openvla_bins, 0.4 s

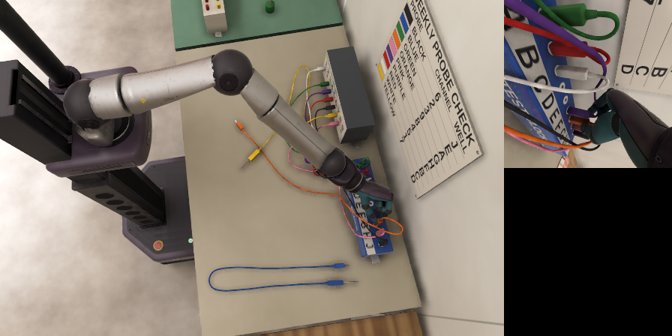R 358 142 1059, 22 92 34, 97 -24 2, 1, tips 14 35 124, 16 57 126, 7 45 62, -10 43 56, -22 42 51. Base. Camera 1168, -5 -33 -94

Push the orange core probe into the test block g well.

129 126 123 128 128 128 27 125 101 138 122 158 140 128 127 136 128 127 134 128 127 132 128 128 128
